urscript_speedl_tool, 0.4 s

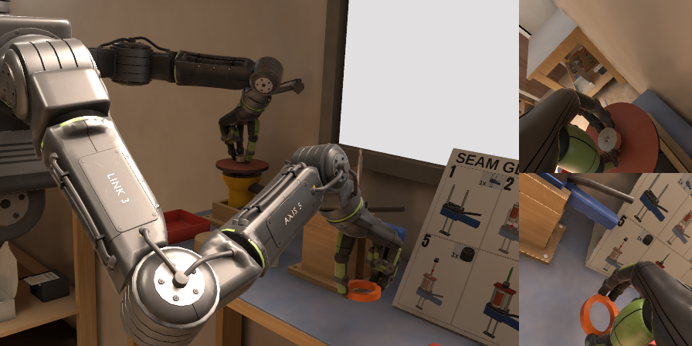R 174 382 864, 1 100 0, 87 0 49, 50, tips 15 12 125, 24 76 125, 6 77 125, -10 43 56, -22 42 51. L -28 298 1382, 0 100 0, 57 0 -82, 26, tips 15 -26 124, 24 -66 125, 6 -67 125, -10 -43 56, -22 -42 51. Base. Camera 465, 1 24 97, 100 -4 0

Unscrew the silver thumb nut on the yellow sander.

speedl(in_tool([0.000, 0.000, 0.000, 0.00, 0.00, 0.00]), a=5) # right
rq_move(162) # right
set_thumb([0.000, 0.000, 0.000]) # right
set_index([0.000, 0.000, 0.000]) # right
set_middle([0.000, 0.000, 0.000]) # right
set_ring([0.000, 0.000, 0.000]) # right
set_little([0.000, 0.000, 0.000]) # right
speedl(in_tool([-0.001, -0.002, 0.002, 0.01, -0.01, 1.03]), a=5) # left
rq_move(147) # left
set_thumb([0.000, 0.017, 0.000]) # left
set_index([0.000, -0.021, 0.000]) # left
set_middle([0.000, -0.019, 0.001]) # left
set_ring([0.001, 0.006, 0.016]) # left
set_little([0.000, 0.003, 0.010]) # left
set_base([0.000, 0.000, 0.000])
